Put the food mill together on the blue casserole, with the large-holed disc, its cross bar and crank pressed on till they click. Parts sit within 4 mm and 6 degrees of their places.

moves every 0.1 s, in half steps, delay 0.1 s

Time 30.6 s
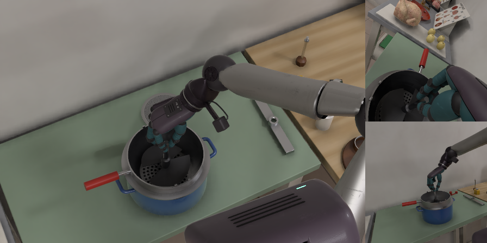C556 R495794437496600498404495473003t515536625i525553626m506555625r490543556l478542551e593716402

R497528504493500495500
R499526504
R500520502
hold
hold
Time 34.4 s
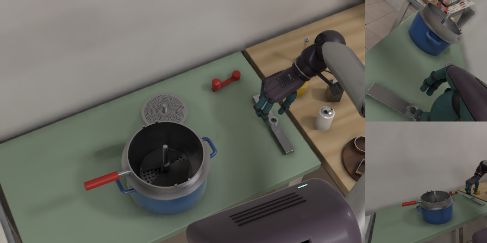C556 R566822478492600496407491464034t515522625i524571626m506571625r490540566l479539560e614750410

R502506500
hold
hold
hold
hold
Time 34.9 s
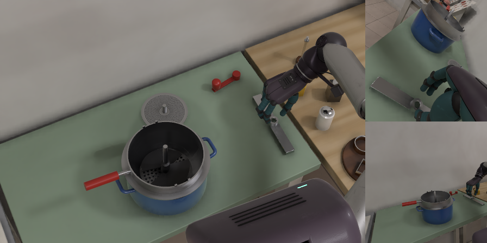C556 R567824478492600496408491463034t515522625i524571626m506571625r490540566l479539560e614752411

hold
R498498498
R496498497
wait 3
R500506500
R502512500
R502524500
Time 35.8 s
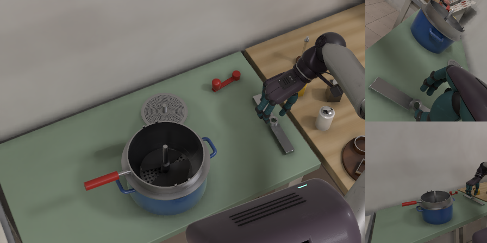C556 R567824478492600496408491463034t515522625i524571626m506571625r490540566l479539560e614752411

R502530500t500506500i500494500m500496500
R502530498
R502524498t500506500i500494500m500496500
Rt500505500i500494500m500496500
Rt500500499i500494500m500496501
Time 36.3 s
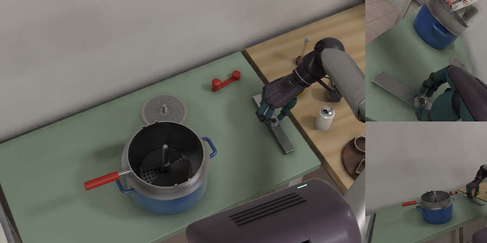C556 R568830479492600496408491463024t515527625i524566626m506568625r490540566l479539560e614755412

Ri500499499m500496500
Rt500499500m500495500
Rm500494499
Rt501503500i499497500m500499500
Rt501510497i499494499m500497498r500500498l500501498
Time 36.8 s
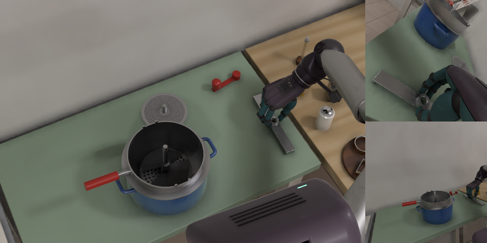C556 R568831479492600496408491463022t515526625i524564625m506562626r490540566l479539560e614756412

Rt502516495i499492498m500496497r500500497l501500497
R498494498m499494497
R498484498t501512497i499493498m499495498r500500497l501500497
R491468494r500500497
R480448486t501511498l500500497
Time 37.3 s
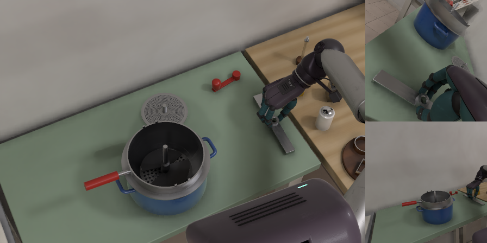C556 R568830479492600496408491463019t515529624i524563625m506562625r490540563l479539557e614756412

R460432475r500500497l500500498
R437420463502498500500t501513497i499492498l500500498e503446480
R419420452t502515495i498491497m500494498r500501497l500501498
R408422446500496500500t502517495i498490497l500501498
R402426443
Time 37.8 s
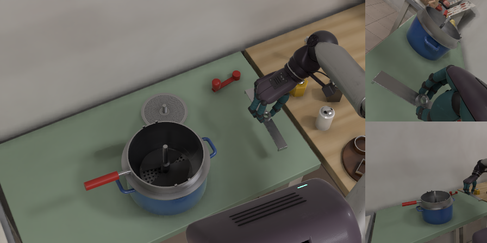C556 R559817474492600497408491462019t515529624i524563625m506562625r491540559l479540553e614746409

R397430440t502516495r499501499l500501499
R395434438500498500500r499501499
R393436437
R393440437500498500500
R391444435500498502500r500501499l500501499
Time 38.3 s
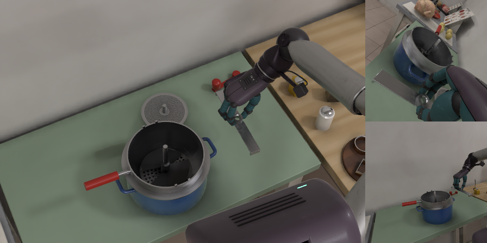C556 R538803462493600497408492461018t515529624i524563625m506562625r490541557l478541552e610733405

R391448435500496502500
R391450435
R389454435
R389460435500498500500
R395472436e454478508
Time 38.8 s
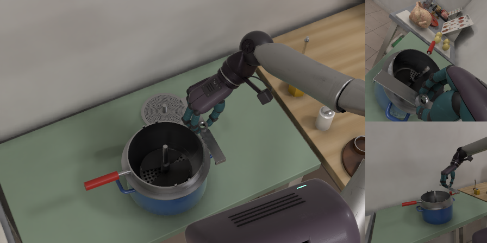C556 R512791448492600496409491459018t515529624i524563625m506562625r490542556l478542551e600722404

R406486444500498500500
R428500455
R452510470500498502500
R475512482
hold
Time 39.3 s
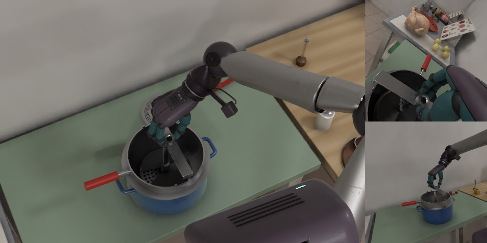C556 R496790439493600496410492458018t515529624i524563625m506562625r490542556l478542551e593720406

hold
hold
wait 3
R504500499
hold
hold
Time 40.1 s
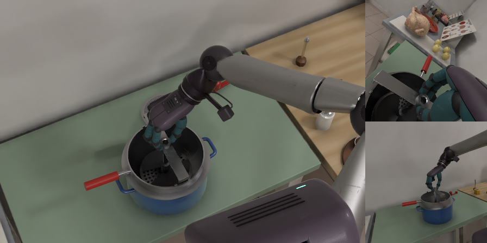C556 R495791438492600496410491457018t515529624i524563625m506562625r490542556l478542551e593721406

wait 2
R500502500t501516495i498489496r500501500
R500506502498500502500
R498510502
R500514500
R500518498499500506500
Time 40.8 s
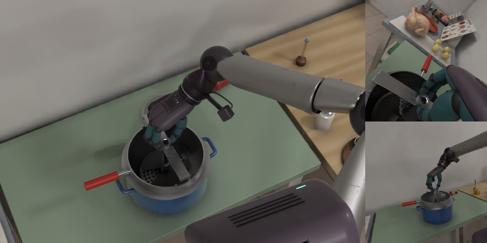C556 R495792438492600495410490457018t514529624i523562625m506562625r490543556l478542551e593722407

R503522496496500510500
R503524496494500513500
R503526496493500517500
R503522496493500515500
R503516496496500512500
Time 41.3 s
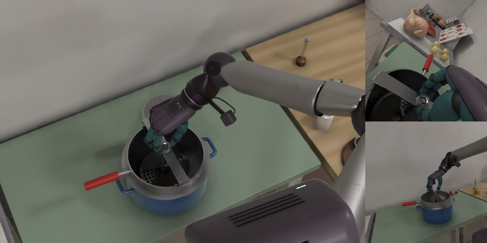C556 R495797438485599492411483458018t514529624i523562625m506562625r490543556l478542551e596727410

R504508499
R506504501m500495499
R506502501
R506500501500500498500
R502502498504500488500
